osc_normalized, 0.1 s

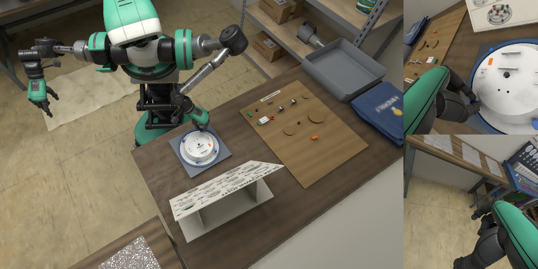R 398 -382 1013, 0 0 -100, 100 1 0, 55, tips 15 -1 125, 15 94 125, 6 43 74, -10 40 66, -22 39 60. L 441 274 856, 1 0 -100, -28 -96 0, 0, tips 15 -36 125, 16 -57 126, 6 -44 65, -10 -43 57, -22 -41 52. Base. Camera 1056 301 1870, -50 -2 -87, 1 100 -3

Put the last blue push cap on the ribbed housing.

[0.000, 0.000, 0.000, 0.000, 0.000, 0.000, -0.13, 0.000, 0.000, 0.000, 0.000, 0.000, 0.000, 0.000, 0.000, 0.000, 0.000, 0.000, 0.000, 0.000, 0.000, 0.000, -0.002, -0.001, -0.009, 0.000, 0.000, 0.000, 1.00, 0.000, 0.000, 0.000, 0.000, 0.000, 0.000, 0.000, 0.000, 0.000, 0.000, 0.000, 0.000, 0.000, 0.000, 0.000, 0.000, 0.000, 0.000]
